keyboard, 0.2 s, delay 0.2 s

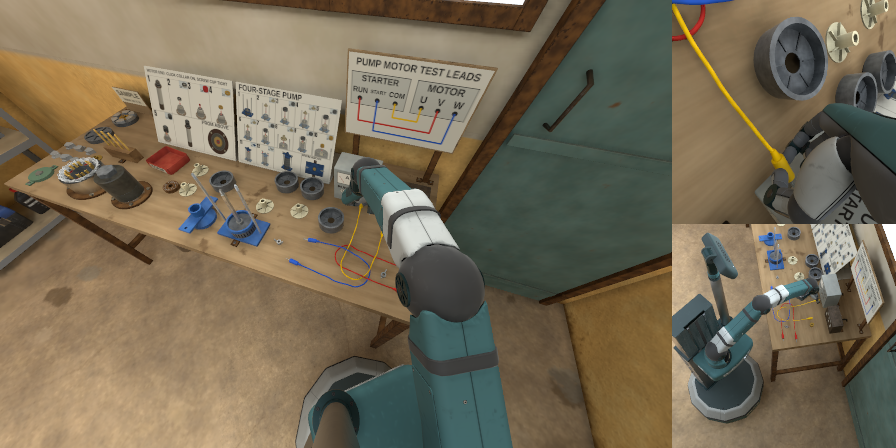R 96 623 501, 55 79 28, -83 48 29, 3, tips 18 34 106, 18 58 108, 6 45 63. Base. Head 70 56. Camera 668, 0 83 56, 100 0 0

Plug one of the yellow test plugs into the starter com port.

> d1 w5 x3 index 0 0 1
